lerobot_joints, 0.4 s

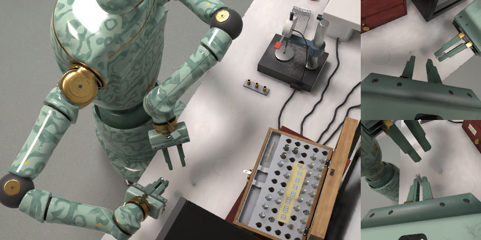R joints 71 90 -74 110 -59 74 -114, 413 -312 80, -1 82 -57, 100 0 -1, 9. L joints 114 -18 -100 93 -140 75 -125, 427 -245 110, 42 -43 -80, -71 -70 0, 29. Torso joints 185. Camera 771 -576 1301, -30 34 -89, 86 50 -10
{"right_j1.pos": 70.7, "right_j2.pos": 89.6, "right_j3.pos": -73.7, "right_j4.pos": 109.7, "right_j5.pos": -58.6, "right_j6.pos": 74.4, "right_j7.pos": -113.9, "right_grip.pos": 8, "left_j1.pos": 114.3, "left_j2.pos": -17.8, "left_j3.pos": -100.2, "left_j4.pos": 93.1, "left_j5.pos": -140.5, "left_j6.pos": 75.5, "left_j7.pos": -124.7, "left_grip.pos": 26, "t1.pos": 185.0}

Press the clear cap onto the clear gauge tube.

{"right_j1.pos": 70.4, "right_j2.pos": 90.6, "right_j3.pos": -73.3, "right_j4.pos": 106.3, "right_j5.pos": -58.7, "right_j6.pos": 78.7, "right_j7.pos": -118.5, "right_grip.pos": 0, "left_j1.pos": 110.3, "left_j2.pos": -21.1, "left_j3.pos": -106.3, "left_j4.pos": 88.2, "left_j5.pos": -148.2, "left_j6.pos": 79.9, "left_j7.pos": -112.2, "left_grip.pos": 29, "t1.pos": 184.5}
